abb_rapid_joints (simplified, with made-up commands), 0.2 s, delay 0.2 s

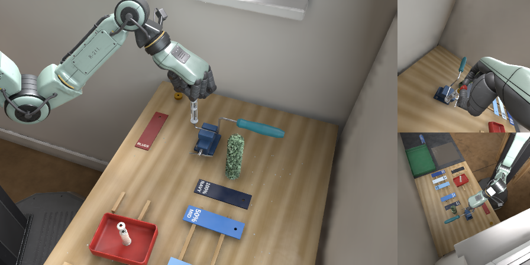R joints -14 16 113 -26 -96 32, 634 57 187, 6 -3 -100, 88 -47 7, 3, tips 22 39 128, 24 68 131, 8 54 76, -13 52 68. Torso joints 689. Base. Camera 611 -632 859, 3 64 -76, 100 -6 -1
MoveAbsJ [-14.1,15.7,113.5,-26.4,-95.7,31.7], v10, fine, tool0;
g_MoveTo 2.6;
Set_thumb [22.1,39.4,128.2];
Set_index [24.4,68.5,130.8];
Set_middle [8.3,53.8,75.9];
Set_ring [-13.3,52.2,67.6];
Set_torso [688.6];
Set_base [0.0,0.0,0.0];

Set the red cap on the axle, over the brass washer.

MoveAbsJ [-14.1,15.3,113.1,-26.4,-95.0,32.1], v10, fine, tool0;
g_MoveTo 0.0;
Set_thumb [23.1,43.0,126.4];
Set_index [25.4,65.0,128.4];
Set_middle [8.3,53.2,76.6];
Set_base [-0.1,0.0,0.0];
